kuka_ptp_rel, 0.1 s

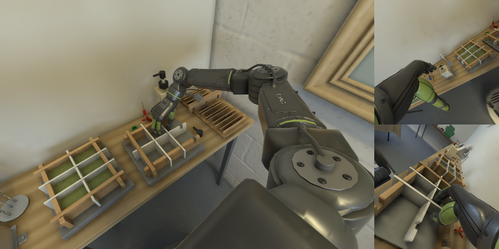R joints 75 55 -91 71 133 -70 -89, 482 -279 817, -5 13 -99, -2 99 13, 21, tips 15 28 124, 24 64 125, 7 65 125, -10 42 59, -22 41 53. L joints 27 116 32 135 -58 86 -126, 250 259 1176, 0 0 -100, -100 0 0, 96, tips 15 12 123, 21 -106 124, 4 -106 125, -13 -107 122, -28 -104 102. Torso joints 372. Base. Head -41 47. Camera 81 -53 1340, 51 -45 -73, -66 -75 0

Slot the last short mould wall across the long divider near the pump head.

R: PTP_REL {A1 0.03, A2 0.05, A3 0.01, A4 0.06, A5 -0.01, A6 -0.02, A7 0.04}
R: GRIP(21.9)
R: SET_ring({ring_x 0.0, ring_y -0.3, ring_z 1.1})
R: SET_little({little_x 0.5, little_y -2.1, little_z 2.2})
